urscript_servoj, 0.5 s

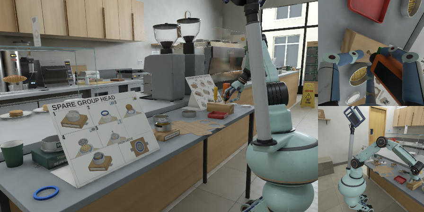R joints 54 36 83 49 63 -85, 448 -382 111, 49 30 -82, 86 1 51, 41, tips 0 -26 143, 28 14 144, -26 13 144. Torso joints 244. Base. Camera -510 1101 400, 75 -63 -19, -65 -76 -3
servoj([0.9345, 0.6252, 1.4549, 0.8624, 1.0927, -1.4847])
rq_move(181)
set_thumb([0.000, -0.026, 0.143])
set_index([0.028, 0.014, 0.144])
set_middle([-0.026, 0.013, 0.144])
set_torso([0.244])
set_base([0.000, 0.000, 0.0000])

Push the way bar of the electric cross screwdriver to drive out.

servoj([0.9361, 0.6280, 1.4525, 0.8607, 1.0942, -1.4843])
rq_move(173)
set_thumb([0.000, -0.038, 0.146])
set_index([0.031, 0.018, 0.145])
set_middle([-0.031, 0.018, 0.146])
set_base([0.000, 0.000, -0.0002])
